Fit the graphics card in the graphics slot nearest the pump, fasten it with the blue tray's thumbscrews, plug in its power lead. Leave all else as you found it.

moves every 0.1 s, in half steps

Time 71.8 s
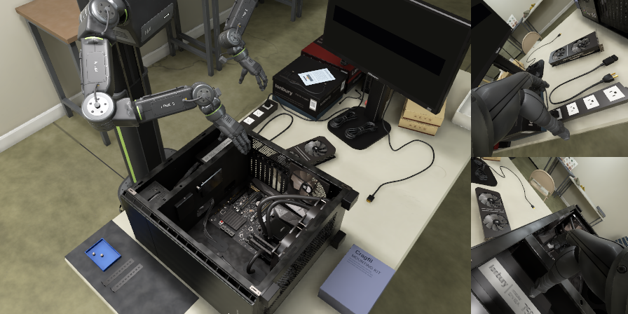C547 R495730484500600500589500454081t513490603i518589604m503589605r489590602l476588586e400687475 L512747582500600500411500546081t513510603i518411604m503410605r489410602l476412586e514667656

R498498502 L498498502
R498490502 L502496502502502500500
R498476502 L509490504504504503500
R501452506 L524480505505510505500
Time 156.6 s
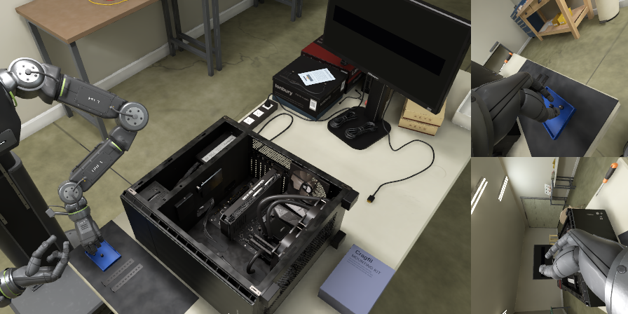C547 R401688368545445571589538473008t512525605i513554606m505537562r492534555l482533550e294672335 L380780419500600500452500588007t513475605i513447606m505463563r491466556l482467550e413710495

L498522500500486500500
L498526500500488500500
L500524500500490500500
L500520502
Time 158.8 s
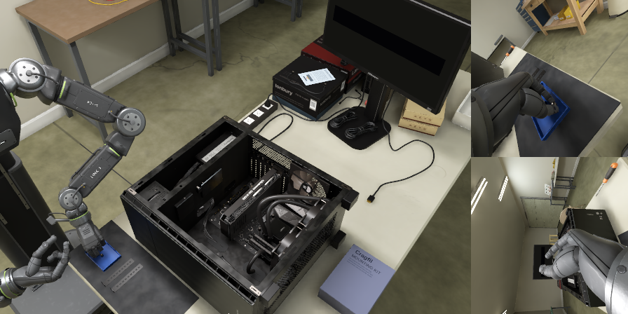C547 R401688368545445571589538473008t512525605i513554606m505537562r492534555l482533550e295672335 L380787419500600500445500584000t513470605i513451606m505463560r492466553l482467548e410714494

Li501504499m500500499r500499499
hold
L500498502
L498494502
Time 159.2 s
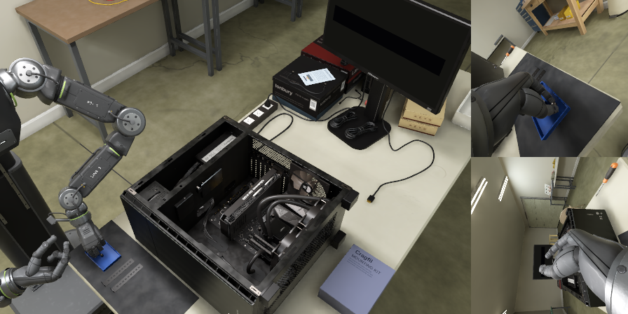C547 R401688368545445571589538473008t512525605i513554606m505537562r492534555l482533550e295672335 L380786419500600500445500584000t513469605i514451606m505463559r492466553l482467548e410714494

L498482502
L500464502e513484498
L500440502e520474500
L500412500e526464501
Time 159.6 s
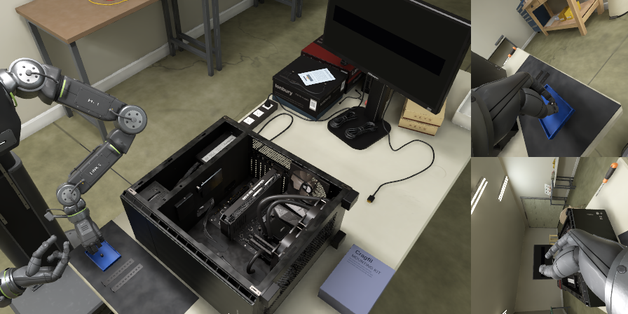C547 R401688368545445571589538473008t512525605i513554606m505537562r492534555l482533550e294672335 L380780419500600500445500583000t513469605i514452606m505463559r492466553l482467548e412712495

L498392500e528460504
L496382497500502502500e528454502
L490392490499508506500e527456497
L484414478496516511500e524460493
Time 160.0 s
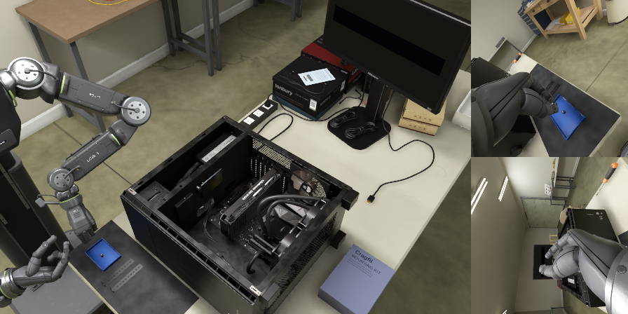C547 R401688368545445571589538473008t512525605i513554606m505537562r492534555l482533550e295672335 L379762418498600499447500585000t513469605i514452606m505463559r492466553l482467548e416705495

L476444467492524519500
L470466455489530524500
R499498504 L469476449484534527500
R500500508 L470476445478534528500
